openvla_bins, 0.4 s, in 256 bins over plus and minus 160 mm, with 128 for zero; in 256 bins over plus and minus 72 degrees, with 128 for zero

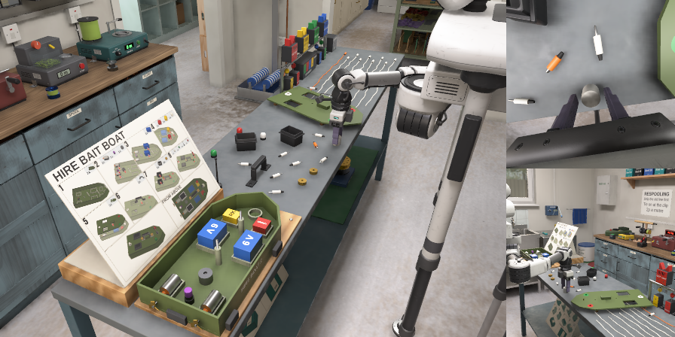R 311 -114 1561, 2 84 55, 40 -51 76, 48. Base. Camera 790, -2 -84 -55

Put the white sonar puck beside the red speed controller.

128 128 128 128 128 128 18 128 128 128
